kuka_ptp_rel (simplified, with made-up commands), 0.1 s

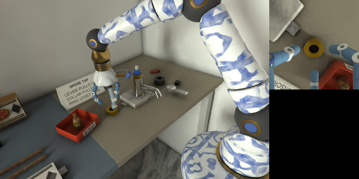R joints 0 30 30 89 -16 66 -72, 520 179 61, 0 0 -100, -26 97 0, 63, tips 0 -39 146, 34 20 146, -34 20 146. Torso joints 393. Base. Camera -7 458 473, 67 -52 -53, -66 -75 -9

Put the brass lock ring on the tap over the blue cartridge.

PTP_REL {A1 0.04, A2 -0.08, A3 -0.03, A4 0.54, A5 -0.03, A6 -0.49, A7 0.09}
GRIP(63.4)
